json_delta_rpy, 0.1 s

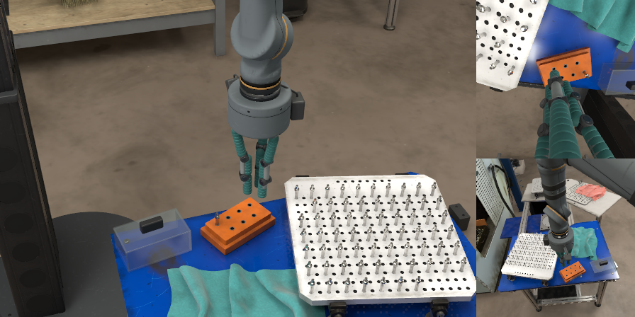R 330 -402 104, 0 0 -100, -59 -81 0, 15. Base. Camera 33 -1279 900, 23 75 -62, 96 -28 1

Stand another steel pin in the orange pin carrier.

{"arm": {"position": {"x": 20.5, "y": -0.1, "z": 1.8}}}
